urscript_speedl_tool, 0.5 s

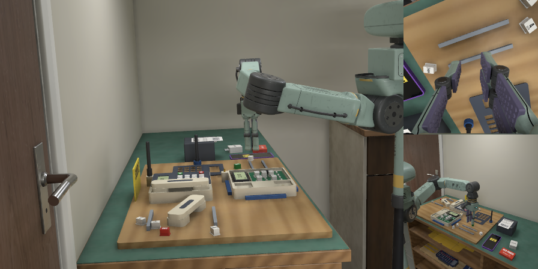R 153 343 1666, 1 100 -1, -31 0 -95, 27. Base. Camera 436, -1 18 98, 100 5 0

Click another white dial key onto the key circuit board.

speedl(in_tool([-0.055, -0.147, 0.035, 0.00, 0.01, 0.24]), a=5)
rq_move(197)
set_base([0.000, 0.000, 0.000])
